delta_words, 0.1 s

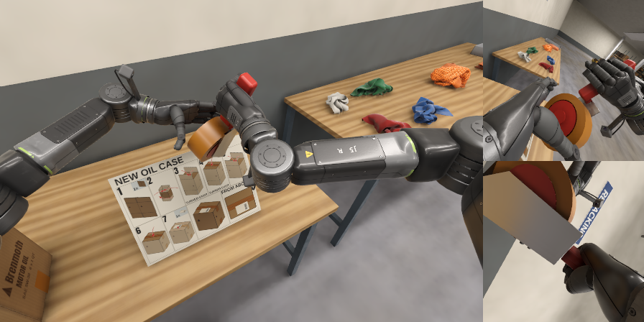R 9 227 472, 30 -9 95, -92 -27 27, 0, tips 8 59 107, 21 38 79, 6 41 65, -10 35 62, -20 33 61. L -77 319 433, 72 38 -59, -65 3 -76, 96, tips 17 37 107, 21 -129 107, 4 -127 111, -13 -125 109, -30 -121 88. Base. Head 0 43. Camera 1482, 0 69 72, 100 0 0

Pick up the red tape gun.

R up 1 tipleft 1t508527480i499494496m501501491r500502491l500502495 L left 6 up 4 away 5t500500499i500499499m499498498r500495495l499496495 B500500500 E499500
